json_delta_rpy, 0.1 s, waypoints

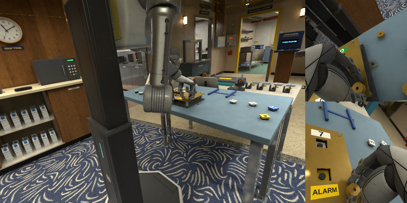R 341 -120 913, 1 0 -100, 80 -60 0, 21, tips 15 30 134, 27 65 135, 6 68 135, -11 46 60. L 497 176 915, 0 0 -100, 98 21 0, 20, tips 15 -31 134, 27 -67 135, 6 -68 136, -11 -46 61. Base. Camera -352 -622 1196, 61 72 -33, 74 -66 -9

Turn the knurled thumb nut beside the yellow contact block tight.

{"right": {"position": {"x": -2.2, "y": 1.2, "z": 0.6}, "rotation": {"roll": -0.5, "pitch": 0.2, "yaw": 13.5}, "grip": 0.23, "thumb": {"thumb_x": 0.0, "thumb_y": -1.0, "thumb_z": 0.0}, "index": {"index_x": 0.0, "index_y": 4.0, "index_z": 0.0}, "middle": {"middle_x": 0.0, "middle_y": 4.0, "middle_z": 0.0}, "ring": {"ring_x": 0.0, "ring_y": -0.1, "ring_z": 0.0}}, "left": {"position": {"x": 0.4, "y": 0.1, "z": 0.1}, "rotation": {"roll": 0.4, "pitch": -0.1, "yaw": 14.0}, "grip": 0.23, "thumb": {"thumb_x": 0.0, "thumb_y": 2.0, "thumb_z": -1.0}, "index": {"index_x": 0.0, "index_y": -4.0, "index_z": 0.0}, "middle": {"middle_x": 0.0, "middle_y": -3.0, "middle_z": -1.0}, "ring": {"ring_x": 0.0, "ring_y": 0.1, "ring_z": 0.0}}, "base": {"forward": 0.2, "left": 0.0, "turn_left": -0.1}}
